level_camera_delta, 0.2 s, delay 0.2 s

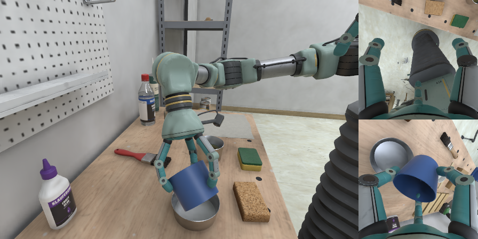R 29 283 319, 18 87 -45, -24 -41 -88, 84, tips 0 -50 146, 42 25 146, -43 26 147. L 327 20 283, 0 100 0, -55 0 84, 142, tips 0 82 147, 71 -41 147, -71 -41 147. Camera 415, 0 41 91, 100 -1 0

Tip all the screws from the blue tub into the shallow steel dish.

R527513483482521472485t500516498i474486494m526484493 L500500500
